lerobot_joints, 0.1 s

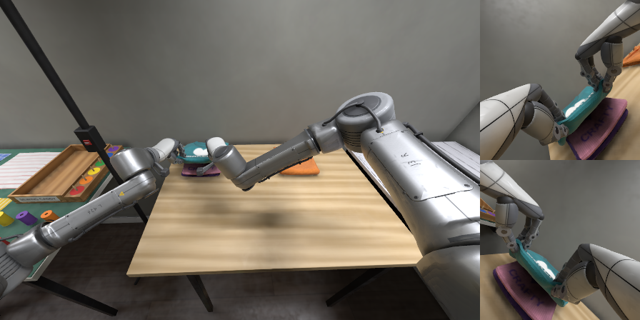R joints 91 30 -108 103 8 -62 118, 695 96 109, 45 15 -88, 83 29 47, 1, tips 16 38 136, 22 55 136, 7 57 136, -12 52 131. L joints 31 53 -39 117 16 -49 50, 694 221 108, 45 -15 -88, -83 28 -47, 1, tips 17 -40 135, 23 -57 136, 8 -58 136, -11 -52 132. Torso joints 634. Base. Camera 141 -1 562, 76 -2 -65, -3 -100 0
{"right_j1.pos": 91.1, "right_j2.pos": 30.4, "right_j3.pos": -108.1, "right_j4.pos": 103.1, "right_j5.pos": 8.1, "right_j6.pos": -61.7, "right_j7.pos": 117.5, "right_grip.pos": 1, "right_thumb_x.pos": 16.4, "right_thumb_y.pos": 38.1, "right_thumb_z.pos": 135.5, "right_index_x.pos": 21.5, "right_index_y.pos": 54.6, "right_index_z.pos": 135.5, "right_middle_x.pos": 6.5, "right_middle_y.pos": 56.8, "right_middle_z.pos": 135.8, "right_ring_x.pos": -11.6, "right_ring_y.pos": 51.7, "right_ring_z.pos": 131.2, "left_j1.pos": 30.7, "left_j2.pos": 52.9, "left_j3.pos": -38.6, "left_j4.pos": 117.3, "left_j5.pos": 16.3, "left_j6.pos": -48.9, "left_j7.pos": 50.0, "left_grip.pos": 1, "left_thumb_x.pos": 16.7, "left_thumb_y.pos": -39.5, "left_thumb_z.pos": 134.5, "left_index_x.pos": 23.2, "left_index_y.pos": -56.5, "left_index_z.pos": 136.2, "left_middle_x.pos": 7.8, "left_middle_y.pos": -57.6, "left_middle_z.pos": 136.3, "left_ring_x.pos": -11.4, "left_ring_y.pos": -52.5, "left_ring_z.pos": 132.0, "t1.pos": 633.7, "forward.pos": 0.0, "left.pos": 0.0, "turn_left.pos": 0.0}

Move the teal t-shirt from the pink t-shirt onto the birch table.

{"right_j1.pos": 91.3, "right_j2.pos": 30.6, "right_j3.pos": -107.9, "right_j4.pos": 103.4, "right_j5.pos": 8.6, "right_j6.pos": -61.3, "right_j7.pos": 117.2, "right_grip.pos": 0, "right_thumb_x.pos": 19.7, "right_thumb_y.pos": 66.8, "right_thumb_z.pos": 124.5, "right_index_x.pos": 21.1, "right_index_y.pos": 38.3, "right_index_z.pos": 128.6, "right_middle_x.pos": 5.7, "right_middle_y.pos": 49.3, "right_middle_z.pos": 132.1, "right_ring_x.pos": -11.5, "right_ring_y.pos": 51.7, "right_ring_z.pos": 131.2, "left_j1.pos": 31.0, "left_j2.pos": 53.2, "left_j3.pos": -38.5, "left_j4.pos": 117.5, "left_j5.pos": 16.8, "left_j6.pos": -49.1, "left_j7.pos": 49.9, "left_grip.pos": 0, "left_thumb_x.pos": 19.7, "left_thumb_y.pos": -64.1, "left_thumb_z.pos": 124.5, "left_index_x.pos": 21.5, "left_index_y.pos": -41.0, "left_index_z.pos": 129.7, "left_middle_x.pos": 6.4, "left_middle_y.pos": -48.6, "left_middle_z.pos": 131.9, "left_ring_x.pos": -11.3, "left_ring_y.pos": -51.9, "left_ring_z.pos": 131.0, "t1.pos": 633.6, "forward.pos": 0.0, "left.pos": -0.2, "turn_left.pos": 0.0}
